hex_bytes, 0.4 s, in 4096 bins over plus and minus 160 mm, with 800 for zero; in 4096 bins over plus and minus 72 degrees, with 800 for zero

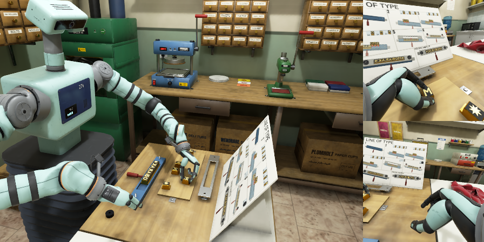R -138 530 592, 34 79 52, 84 0 -54, 22, tips 13 15 105, 13 64 105, 5 37 62. L 31 603 808, -24 76 -61, -93 1 37, 11, tips 13 -21 105, 13 -53 106, 5 -36 61. Base. Camera 631, 1 40 92, 100 -1 0

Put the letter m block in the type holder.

800800800800800800B8C80080080080080080080080080085380679D800800800FFF8057AA7EC81185A7E38017FE7DE800800800
